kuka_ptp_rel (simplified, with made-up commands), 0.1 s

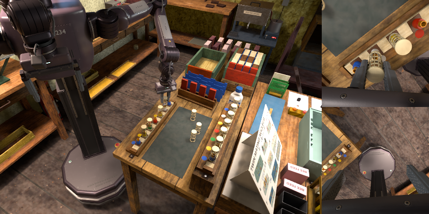R joints 165 -1 -141 98 -24 68 -165, 443 -12 495, 0 0 -100, 0 -100 0, 110. L joints 71 114 -109 123 -55 -12 88, 203 461 108, 0 0 -100, -11 -99 0, 26. Torso joints 790. Base. Camera 986 46 864, -66 33 -68, 43 90 2

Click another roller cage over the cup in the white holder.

L: PTP_REL {A1 -0.34, A2 -0.87, A3 -0.95, A4 -0.67, A5 1.32, A6 -0.31, A7 -0.10}
L: GRIP(16.2)
